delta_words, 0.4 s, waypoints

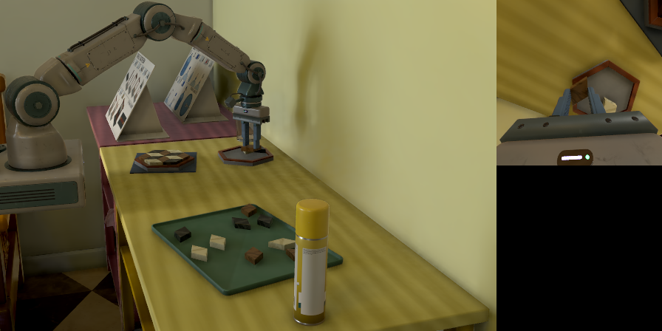R 10 523 1908, 1 100 0, -76 0 65, 32. Base. Camera 592, 0 30 95, 100 0 0

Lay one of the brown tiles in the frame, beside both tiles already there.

R right 13 down 10 away 69 cw 5 close 32 B500500500
